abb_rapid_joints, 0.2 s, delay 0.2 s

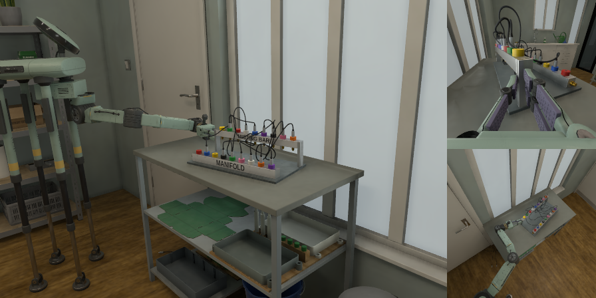R joints 38 90 -105 75 9 -99 -75, 938 -242 882, 43 -90 -3, -90 -43 0, 14. Torso joints 570. Base. Camera 918 -2001 1313, 3 96 -27, 100 -4 -4
MoveAbsJ [38.5,90.0,-105.2,74.7,8.8,-99.5,-74.7], vmax, fine, tool0;
g_MoveTo 13.8;
Set_torso [570.3];
Set_base [0.0,0.0,0.0];

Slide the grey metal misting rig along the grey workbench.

MoveAbsJ [39.9,90.2,-104.8,70.6,9.0,-94.5,-75.8], vmax, fine, tool0;
g_MoveTo 11.5;
Set_base [0.0,0.1,0.0];
